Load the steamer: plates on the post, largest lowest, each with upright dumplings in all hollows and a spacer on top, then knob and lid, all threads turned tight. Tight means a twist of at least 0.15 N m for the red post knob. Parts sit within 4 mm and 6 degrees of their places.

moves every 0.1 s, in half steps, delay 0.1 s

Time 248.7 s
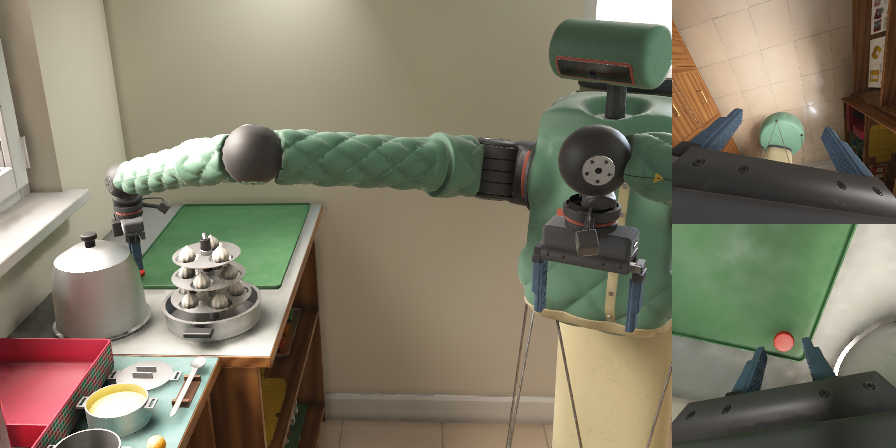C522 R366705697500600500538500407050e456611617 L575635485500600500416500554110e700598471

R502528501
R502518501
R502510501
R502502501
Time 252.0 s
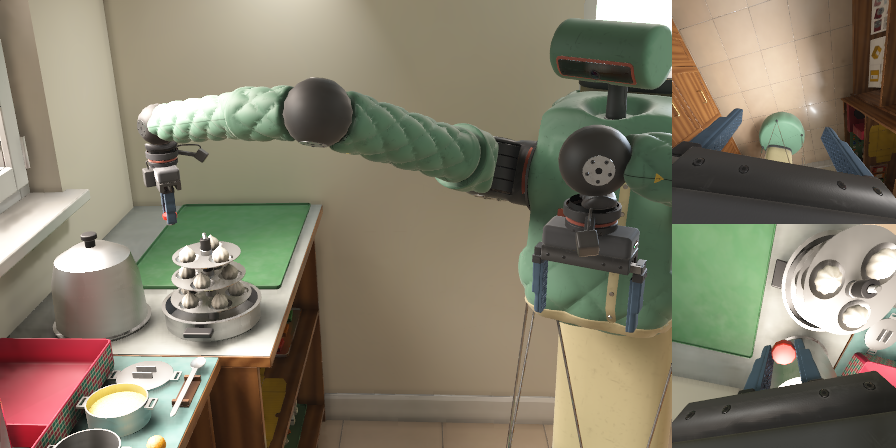C522 R403658659499600500538501408030e495579577 L575635485500600500416500554110e699598471

R556476447
R545482458
R531490471
R520492482
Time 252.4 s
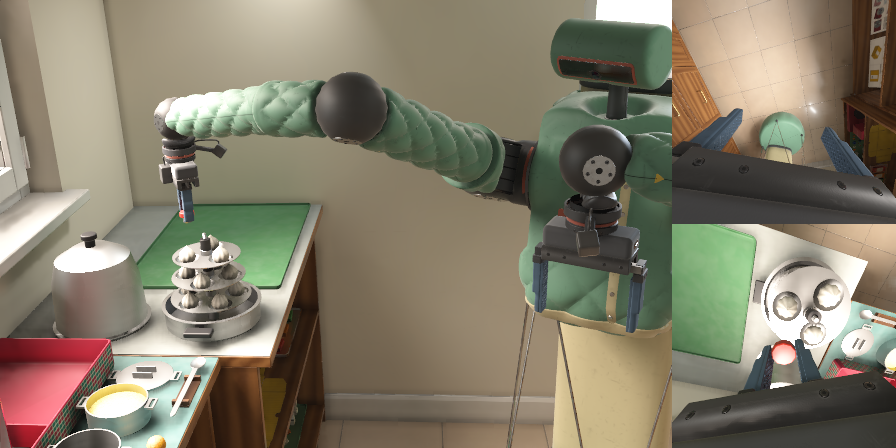C522 R413655649499600501538501408030e506578568 L575635485500600500416500554110e699598471

R510496491
R505496498
hold
R502496501
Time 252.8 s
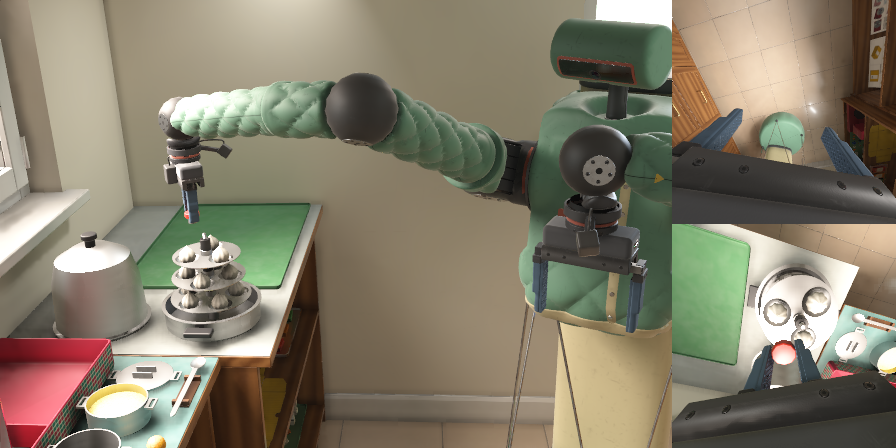C522 R414655648500600500538500408030e507578567 L575635485500600500416500554110e699598471

hold
hold
hold
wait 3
R510500496
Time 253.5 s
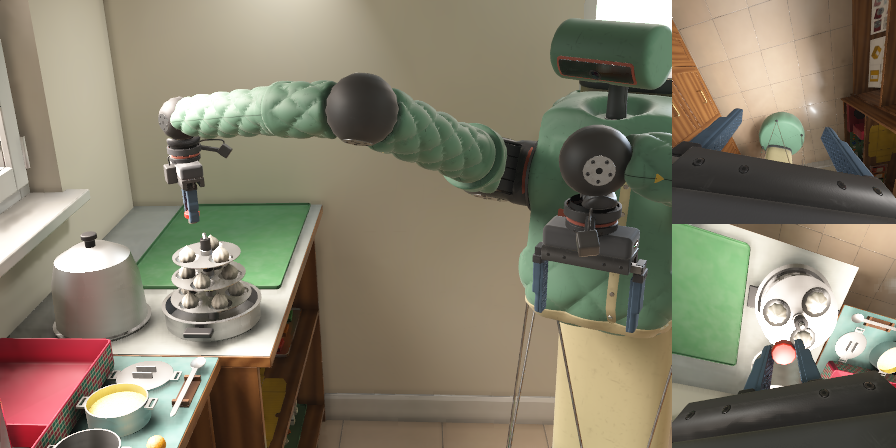C522 R414655648500600500538500408030e507578567 L575635485500600500416500554110e699598471

R519504486e517506483
R526506478498502499500
R530504478
R525502482
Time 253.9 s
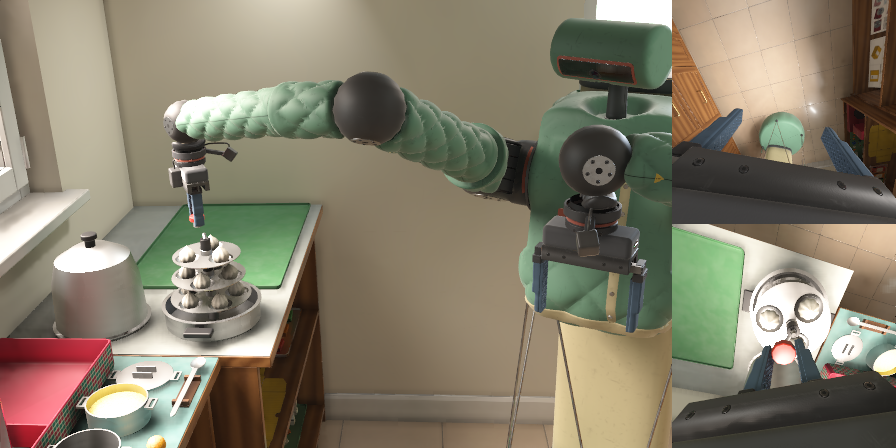C522 R419656644500600500537500407030e512578564 L575635485500600500416500554110e699598471

R515502489
R508504497
R503506499
R502506501
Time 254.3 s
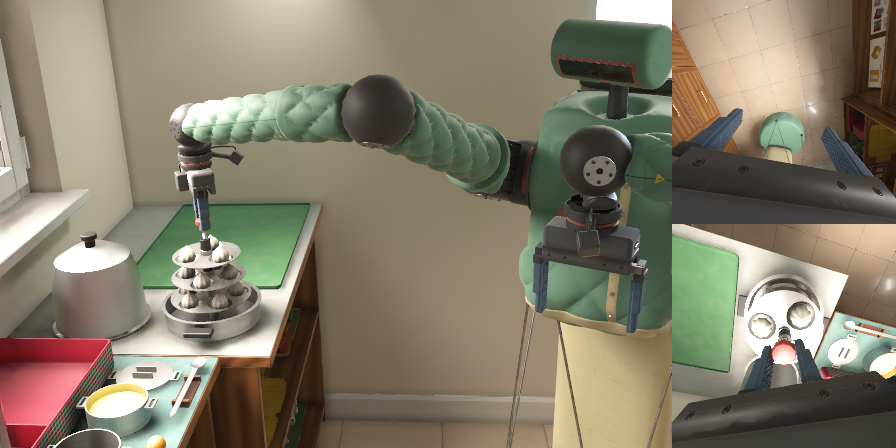C522 R421657642500600500537500407030e513579562 L575635485500600500416500554110e699598471

R501508503
R501508503
R501510503
R502508501
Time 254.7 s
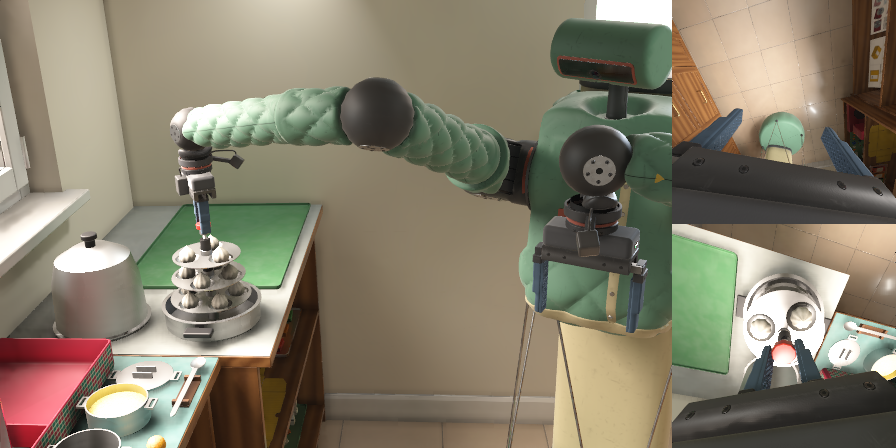C522 R421660642500600500537500407030e513580562 L575635485500600500416500554110e699598471

R501506503
R501502503
hold
hold
R501500503500544500500e500530485
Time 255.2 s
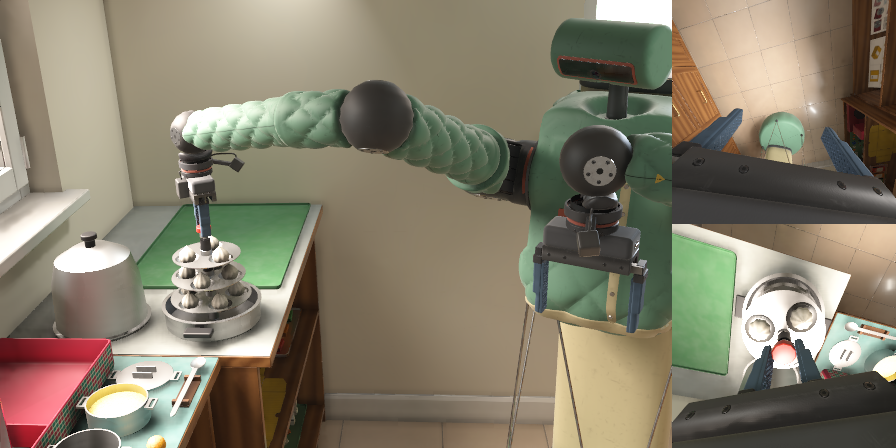C522 R421661642500600500538500407030e513580562 L575635485500600500416500554110e700598471

R501500503500590500500
R501500503500612500500e493562474
R501500503500612500500
R501500503500614500500e494560476
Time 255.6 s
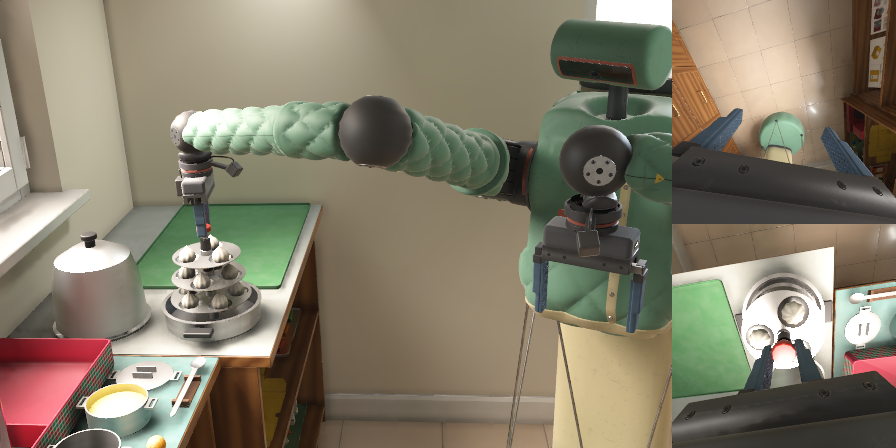C522 R421661642500600500479500402030e511589558 L575635485500600500416500554110e699598471

R501500503502614501500
R501500503502612501500e495556481
R501500503500614500500
R501500503500614500500
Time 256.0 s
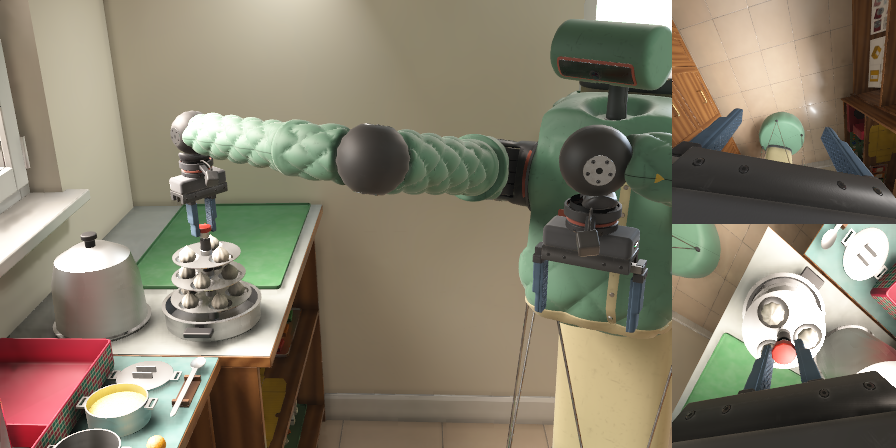C522 R421661642500600500415500448030e510599555 L575635485500600500416500554110e699598471

R501500503502612501500e495556485
R501500503502612501500
R501500503500612500500e496546490
R501500503500612500500
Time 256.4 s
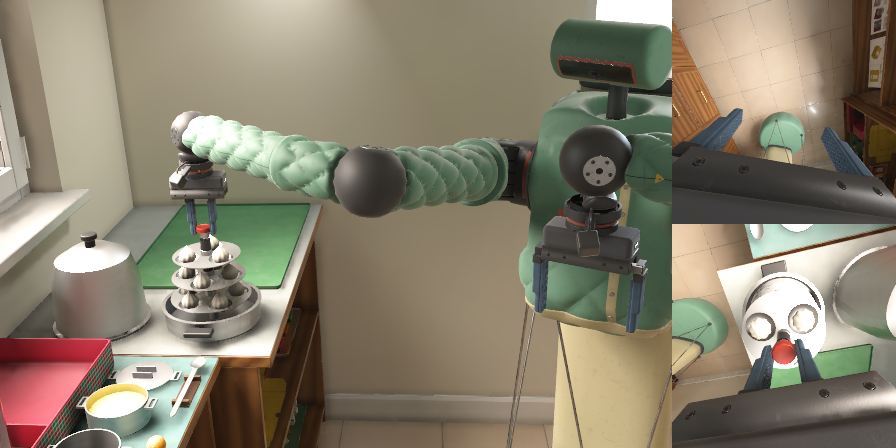C522 R421661642500600500404500526030e508607554 L575635485500600500416500554110e699598471

R501500503500610500500
R501500503500612500500e494544493
R501500503500612500500
R501500503500612500500
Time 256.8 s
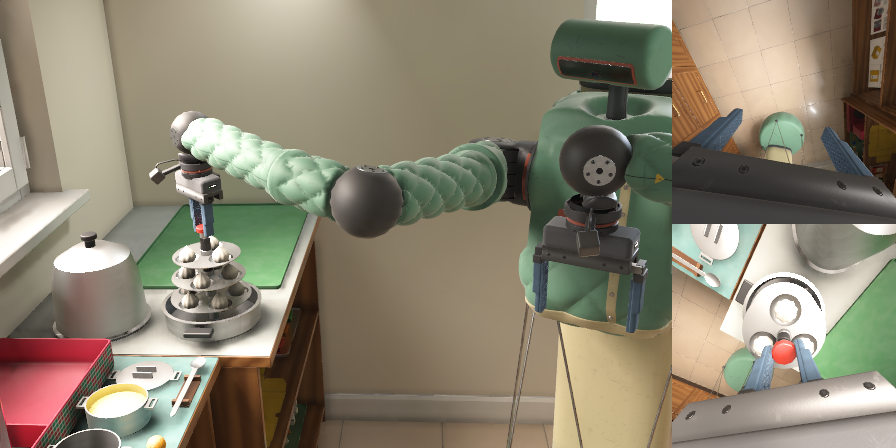C522 R421661642500600500452500588030e507615553 L575635485500600500416500554110e700598471

R501500503500610500500e498536495
R501500503500610500500
R501500503500606500500
R501500503500564500500
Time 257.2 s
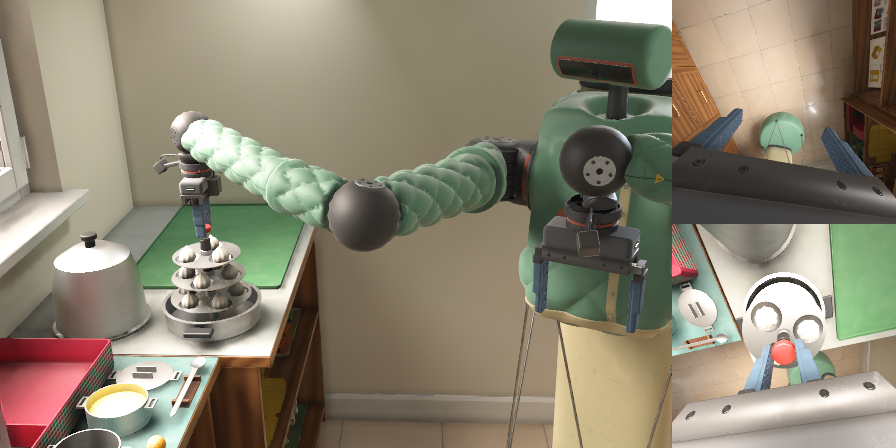C522 R421661642500600500530500595030e505621553 L575635485500600500416500554110e700598471

R501500503500526500500
hold
hold
R501498503500498500510
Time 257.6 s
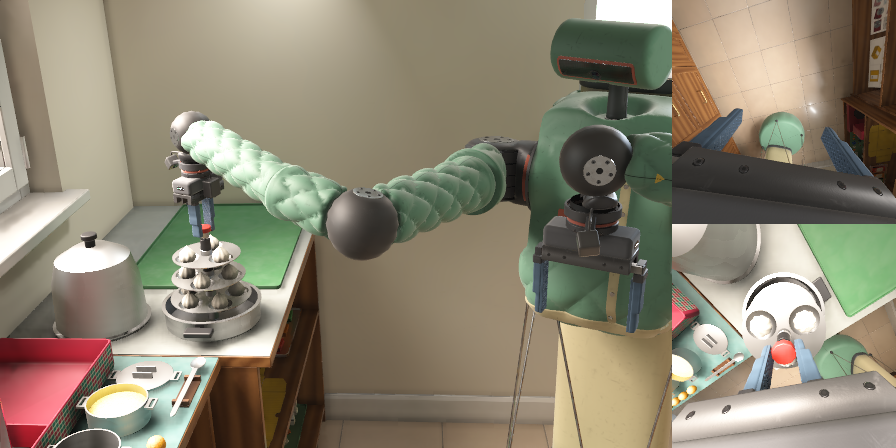C522 R421661642500600500549500587030e505622553 L575635485500600500416500554110e700598471

R501498503500490500508
R501498503500454500500e505494498
R501496503500414500500
R501494503500390500500e510478497
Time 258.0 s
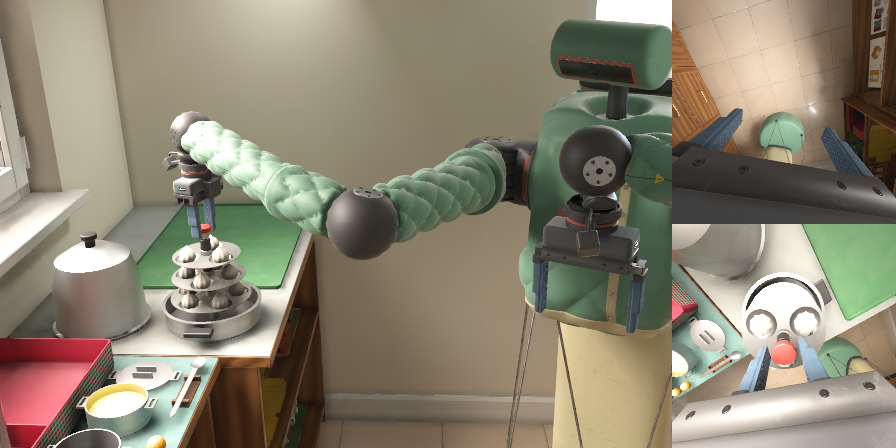C522 R420661642500600500528500596038e505619553 L575635485500600500416500554110e699598471

R502496501500388500500
R502498501500386500500e512478496
R502498501500388500500
R501496503500388500500e511470500
